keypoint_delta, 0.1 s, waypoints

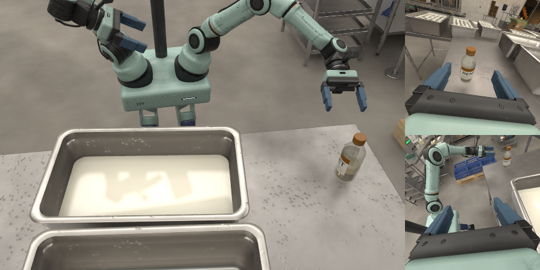R -180 561 981, 85 51 17, 13 12 -98, 94. L 435 735 872, -1 27 -96, -100 -1 1, 94. Camera 912, 0 70 71, 100 0 0

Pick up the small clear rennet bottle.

R500500500499500501500500501 L521520483498496499498493497
